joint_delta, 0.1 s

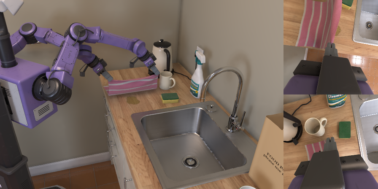R joints 132 -15 -38 83 42 -37 23, 642 -448 1067, 41 -40 -82, -71 -70 -1, 2. L joints 116 -11 78 83 71 62 -140, 447 -252 1066, 42 -42 -80, -71 -71 0, 2. Torso joints 760. Camera -614 -1031 1751, 75 41 -52, 48 -88 0

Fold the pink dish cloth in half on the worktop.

R500499499501499499500498 L501500501501500500500498
